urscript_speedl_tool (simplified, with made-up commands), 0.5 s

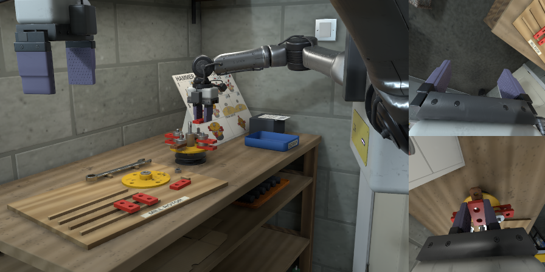R -7 269 1401, 0 100 0, 84 0 -55, 28. L -188 53 553, 0 100 0, 21 0 98, 94. Base. Camera 404, 0 23 97, 100 1 0

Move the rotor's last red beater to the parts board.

right: speedl(in_tool([-0.117, 0.083, -0.044, 0.00, 0.00, 0.00]), a=5)
right: rq_move(253)
left: speedl(in_tool([0.000, 0.000, 0.000, 0.00, 0.00, 0.00]), a=5)
left: rq_move(0)
set_base([0.000, 0.000, 0.000])
